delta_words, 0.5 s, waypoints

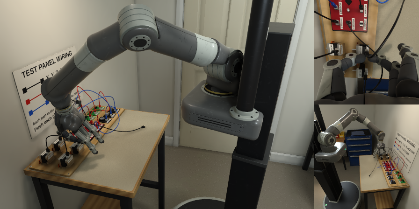R -346 617 873, 5 97 22, 96 1 -27, 5, tips 0 -15 158, 30 95 176, 0 13 161, -30 95 176. Base. Camera 694, 0 45 89, 100 1 0

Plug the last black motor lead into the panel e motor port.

R right 1 down 8 tipaway 0 close 5t500519487i500500499m500470479r500500500 B500500500
